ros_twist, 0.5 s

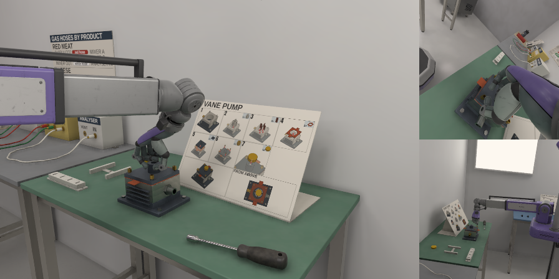R 656 62 937, 1 -1 -100, -32 95 -1, 4, tips 17 32 104, 18 64 105, 6 36 86, -8 32 78, -18 33 70. Base. Camera 194 -651 1235, 67 70 -25, 72 -69 -1

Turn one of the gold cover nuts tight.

twist: {linear: {x: 0.002, y: 0.000, z: -0.008}, angular: {x: 0.01, y: 0.00, z: 0.72}}
gripper: {position: 0.004}
thumb: {thumb_x: 0.000, thumb_y: 0.000, thumb_z: 0.000}
index: {index_x: 0.000, index_y: 0.000, index_z: 0.000}
middle: {middle_x: 0.000, middle_y: 0.000, middle_z: 0.000}
ring: {ring_x: 0.000, ring_y: 0.000, ring_z: 0.000}
little: {little_x: 0.000, little_y: 0.000, little_z: 0.000}
cmd_vel: {linear: {x: 0.000, y: 0.000}, angular: {z: 0.000}}
